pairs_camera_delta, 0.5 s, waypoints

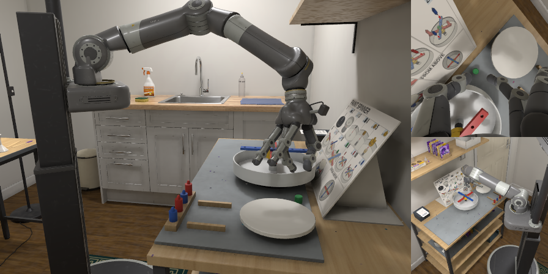R 262 74 857, 4 100 -7, -88 0 -47, 32, tips 0 -29 176, 30 123 159, 0 26 178, -30 125 157. Base. Camera 416, -2 -97 -25

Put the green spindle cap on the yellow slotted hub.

position x=+1 y=+87 z=+22 rotation rx=-0.8 ry=+1.6 rz=+0.1 grip=+1 thumb thumb_x=+0 thumb_y=+0 thumb_z=+0 index index_x=+0 index_y=+2 index_z=-2 middle middle_x=+0 middle_y=+0 middle_z=+0 ring ring_x=+0 ring_y=+0 ring_z=+0 | base forward=+0 left=+0 turn_left=+0.0
